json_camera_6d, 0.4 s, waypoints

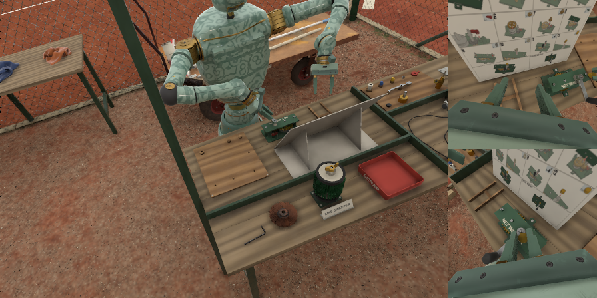R 214 -157 1342, 76 52 39, -19 74 -64, 19. L 455 -265 1320, 2 98 19, -98 -1 19, 57. Base. Camera 1025, -15 -66 -73
{"right": {"position": [0.214, -0.157, 1.342], "rotation": [0.624, -0.414, -0.663, -0.186, 0.745, -0.641], "gripper": 0.019}, "left": {"position": [0.455, -0.265, 1.320], "rotation": [-0.187, 0.190, -0.964, -0.982, -0.013, 0.188], "gripper": 0.057}, "base": [0.000, 0.000, 0.000]}

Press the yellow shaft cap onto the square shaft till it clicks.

{"right": {"position": [0.217, -0.156, 1.347], "rotation": [0.623, -0.415, -0.664, -0.185, 0.746, -0.640], "gripper": 0.010}, "left": {"position": [0.455, -0.265, 1.320], "rotation": [-0.187, 0.189, -0.964, -0.982, -0.013, 0.188], "gripper": 0.057}, "base": [0.000, 0.000, 0.000]}
